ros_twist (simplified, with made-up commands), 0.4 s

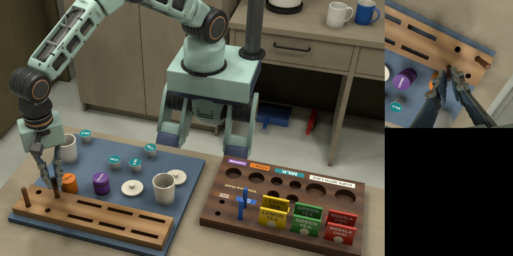R 608 -229 100, 0 1 -100, 64 -77 -1, 11. Base. Camera 1372 365 965, -76 -23 -61, -29 96 0

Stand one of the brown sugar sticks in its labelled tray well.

twist: {linear: {x: -0.016, y: 0.053, z: 0.117}, angular: {x: 0.00, y: 0.00, z: 0.00}}
gripper: {position: 0.008}
cmd_vel: {linear: {x: 0.000, y: 0.000}, angular: {z: 0.000}}
